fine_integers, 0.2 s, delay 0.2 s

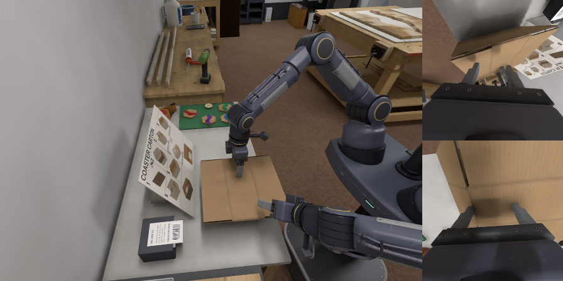R 576 -196 976, 0 1 -100, 17 98 1, 91. L 542 13 1009, 20 -70 -68, 89 -16 43, 60. Base. Camera 787 296 1591, -17 -72 -68, -97 25 -3
57554,-19583,97615,2733,31276,230,9050,54195,1307,100866,19149,13498,-3363,5995,0,0,0

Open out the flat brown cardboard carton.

57146,-22308,99388,2724,31282,197,9001,45408,-4279,102192,17288,9480,568,5495,3,5,3
